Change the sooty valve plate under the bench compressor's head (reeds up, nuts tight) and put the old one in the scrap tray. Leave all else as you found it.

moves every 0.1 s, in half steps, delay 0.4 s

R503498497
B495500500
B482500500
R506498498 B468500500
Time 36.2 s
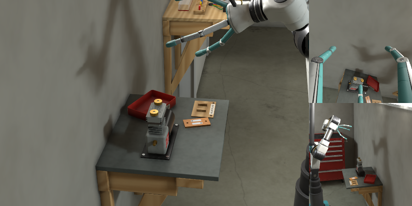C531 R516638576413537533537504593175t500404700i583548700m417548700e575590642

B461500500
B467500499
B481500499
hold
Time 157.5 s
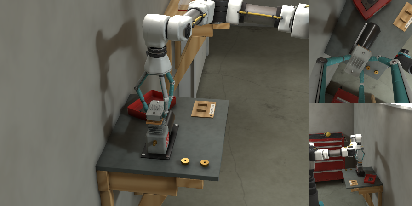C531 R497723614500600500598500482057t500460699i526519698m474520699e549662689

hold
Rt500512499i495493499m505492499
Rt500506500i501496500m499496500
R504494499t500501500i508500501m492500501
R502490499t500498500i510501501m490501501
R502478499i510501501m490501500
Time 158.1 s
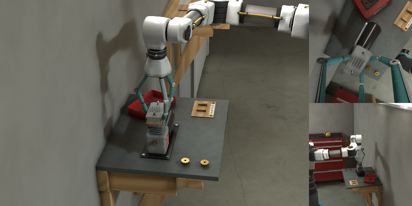C531 R496723614500600500598500482058t500460699i526520698m474520699e548663689

R503458497i507501500m493500500e500478496
R507428495500498504500i504500500m496500500e504460500
R517402489497492510500i499500500m500499500
R546396475494480524500t500503500i495498500m505498500
R578408459489466539500t500508499i489495499m511495499
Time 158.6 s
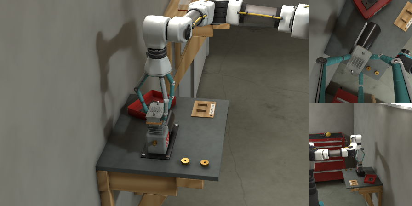C531 R496722614500600500598500482072t500457699i537521700m463521700e549662689

R606442441488454547500t500499500i499500500m501501500
R625478430488446547500t500497500i503502500
R625520425492442535500e511518532
R619552426500442522500m498501500
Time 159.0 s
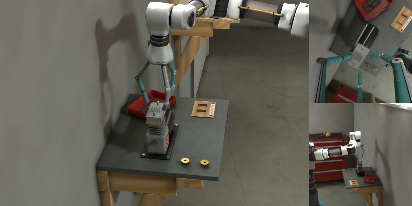C531 R499708612493600498599507488069t500459699i535520699m464520700e551654692

R603582434507442508500
R587606442514442499500
R564624454520442486500
R546634463527442475500
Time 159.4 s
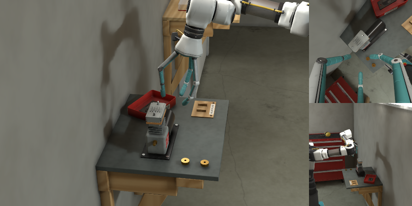C531 R516705601471595487594530514070t500458699i536521699m464521699e553656698

R526634473530446467500
R515628477529452465500
R509614486523464472500
R505596491515476479500
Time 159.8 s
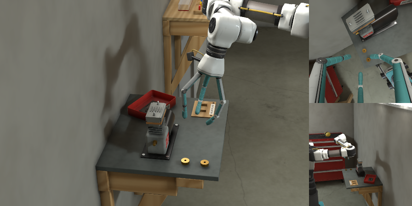C531 R529721593477596486585527545071t500458699i536521699m464521699e549663692

R505570496
R503548497504494494500
R503526497
R501512497
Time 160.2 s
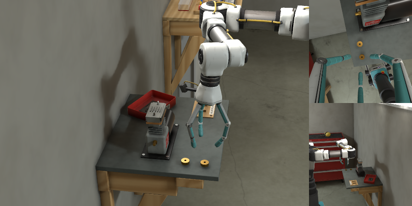C531 R533741590496600498574505567071t500458699i536521699m464521699e546672682

Re501496504
hold
R502498499
hold
